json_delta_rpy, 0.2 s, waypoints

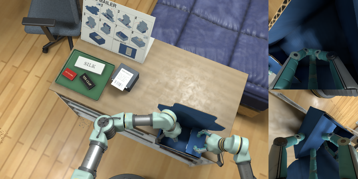R 542 -168 818, -4 45 -89, -8 89 45, 52, tips 0 -34 146, 29 17 147, -30 17 146. L 536 -44 756, 0 -35 -94, -8 93 -35, 0, tips 0 3 144, 5 -5 146, -5 -5 146. Base. Camera 260 64 2052, 30 15 -94, 43 -90 0

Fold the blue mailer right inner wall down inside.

{"right": {"position": {"x": 0.2, "y": 0.9, "z": -4.6}, "rotation": {"roll": -1.5, "pitch": -0.1, "yaw": 0.0}, "thumb": {"thumb_x": 0.0, "thumb_y": -0.3, "thumb_z": 0.7}, "index": {"index_x": 0.9, "index_y": 0.0, "index_z": 0.2}, "middle": {"middle_x": 0.4, "middle_y": 0.2, "middle_z": 0.2}}, "left": {"position": {"x": -0.7, "y": -0.2, "z": -7.4}, "rotation": {"roll": 0.3, "pitch": 0.3, "yaw": 0.0}, "grip": 0.27, "thumb": {"thumb_x": 0.0, "thumb_y": -23.6, "thumb_z": -16.4}, "index": {"index_x": -32.1, "index_y": 20.3, "index_z": -29.5}, "middle": {"middle_x": 31.9, "middle_y": 20.3, "middle_z": -29.4}}, "base": {"forward": 0.2, "left": -0.1, "turn_left": 0.0}}
